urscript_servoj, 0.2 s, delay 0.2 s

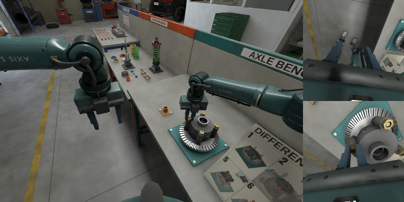R joints 80 29 -93 69 -96 79 -136, 562 -183 140, 1 0 -100, -4 -100 0, 16. L joints 111 40 -103 117 -75 84 -85, 386 133 310, 0 0 -100, 36 -93 0, 58. Torso joints 501. Base. Camera 115 0 619, 77 0 -64, 0 -100 0
servoj([1.3969, 0.5050, -1.6317, 1.2112, -1.6697, 1.3794, -2.3822]) # right
rq_move(217) # right
servoj([1.9447, 0.7006, -1.7917, 2.0338, -1.3060, 1.4716, -1.4887]) # left
rq_move(120) # left
set_torso([0.501])
set_base([0.000, 0.000, 0.0000])

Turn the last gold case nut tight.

servoj([1.3981, 0.5065, -1.6320, 1.2089, -1.6628, 1.3786, -1.4483]) # right
rq_move(255) # right
servoj([1.9456, 0.7003, -1.7911, 2.0329, -1.3047, 1.4727, -1.4892]) # left
set_base([0.000, 0.000, -0.0001])
